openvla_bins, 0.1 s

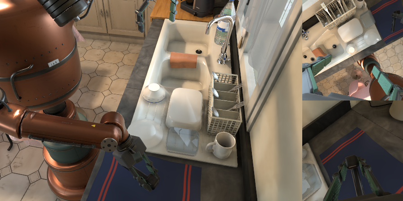R -2 291 839, 46 79 40, -61 61 -51, 39. L 23 -300 925, 0 69 73, -83 40 -38, 138. Camera 882, 0 -69 -73

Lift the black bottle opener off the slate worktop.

131 109 126 132 131 113 55 128 128 128 128 128 128 255
